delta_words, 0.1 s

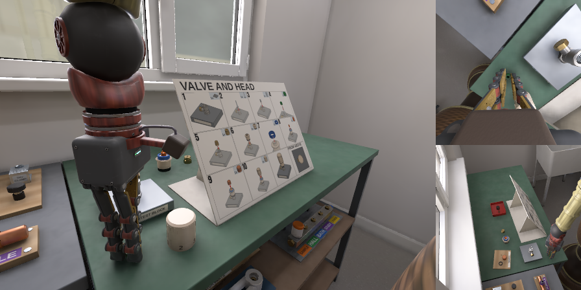R -126 244 243, 0 100 0, 9 0 100, 11. Base. Camera 1046, 1 31 95, 100 -4 0

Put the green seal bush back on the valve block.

R up 8 away 1 tipaway 0 close 11 B500500500
